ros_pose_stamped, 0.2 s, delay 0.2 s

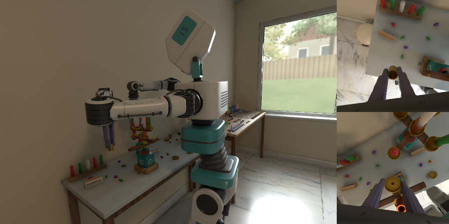R 486 11 262, 0 1 -100, -73 -69 0, 47. L 445 274 232, 0 0 -100, 17 -99 0, 26. Base. Camera -227 881 528, 47 -87 -16, -88 -47 -4
right_pose: {position: {x: 0.4857, y: 0.0114, z: 0.2624}, orientation: {x: -0.918, y: 0.396, z: 0.002, w: 0.002}}
right_gripper: {position: 0.0473}
left_pose: {position: {x: 0.4450, y: 0.2739, z: 0.2317}, orientation: {x: 0.996, y: 0.085, z: 0.000, w: 0.001}}
left_gripper: {position: 0.0262}
base: {forward: 0.0000, left: 0.0000, turn_left: 0.000}

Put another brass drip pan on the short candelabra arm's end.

right_pose: {position: {x: 0.4694, y: 0.0271, z: 0.2440}, orientation: {x: -0.918, y: 0.396, z: 0.002, w: 0.002}}
right_gripper: {position: 0.0373}
left_pose: {position: {x: 0.4449, y: 0.2739, z: 0.2319}, orientation: {x: 0.996, y: 0.085, z: 0.000, w: 0.001}}
left_gripper: {position: 0.0000}
